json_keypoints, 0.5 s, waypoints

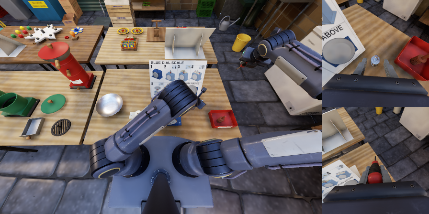R 521 -466 386, 54 -31 -79, -47 -88 2, 29. L 449 -296 100, 42 -54 -73, -79 -62 0, 50. Base. Head 0 62. Camera 37 -3 788, 47 0 -88, 0 -100 0
{"right": {"points": [456.7, -429.1, 480.4, 532.5, -444.2, 385.3, 509.5, -487.5, 386.5]}, "left": {"points": [398.6, -230.9, 187.7, 421.8, -317.5, 100.5, 477.0, -274.2, 100.4]}, "base": [0.0, 0.0, 0.000], "head": [0.000, 1.080]}

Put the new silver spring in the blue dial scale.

{"right": {"points": [456.5, -429.0, 480.6, 525.5, -456.9, 386.0, 516.1, -474.6, 386.4]}, "left": {"points": [414.2, -250.2, 160.2, 437.5, -336.8, 73.1, 492.7, -293.4, 73.0]}, "base": [0.1, 0.1, 0.000], "head": [0.001, 1.078]}
